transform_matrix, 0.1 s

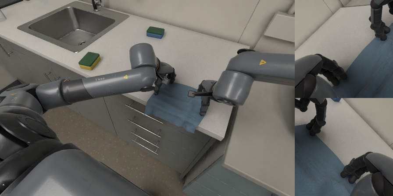R 528 31 16, 1 -1 -100, 95 32 1, 78, tips 17 -3 124, 28 91 125, 6 92 124, -13 40 66. L 529 199 16, 1 0 -100, -98 20 -1, 74, tips 16 0 124, 28 -91 125, 6 -90 124, -13 -41 62. Camera 114 37 490, 54 31 -79, 50 -87 0
right matrix: -0.319 0.948 0.013 0.528 0.948 0.320 -0.005 0.031 -0.009 0.010 -1.000 0.016; gripper: 0.078; thumb: 0.017 -0.003 0.124; index: 0.028 0.091 0.125; middle: 0.006 0.092 0.124; ring: -0.013 0.040 0.066
left matrix: -0.197 -0.980 0.011 0.529 -0.980 0.197 0.001 0.199 -0.003 -0.011 -1.000 0.016; gripper: 0.074; thumb: 0.016 0.000 0.124; index: 0.028 -0.091 0.125; middle: 0.006 -0.090 0.124; ring: -0.013 -0.041 0.062

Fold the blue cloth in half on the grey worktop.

right matrix: -0.322 0.947 0.006 0.551 0.947 0.322 -0.003 0.030 -0.005 0.005 -1.000 0.012; gripper: 0.076; thumb: 0.017 -0.001 0.124; index: 0.028 0.091 0.126; middle: 0.006 0.092 0.125; ring: -0.013 0.040 0.065
left matrix: -0.197 -0.980 0.013 0.552 -0.980 0.197 0.000 0.199 -0.003 -0.012 -1.000 0.013; gripper: 0.073; thumb: 0.017 -0.001 0.124; middle: 0.006 -0.091 0.124; ring: -0.013 -0.040 0.063
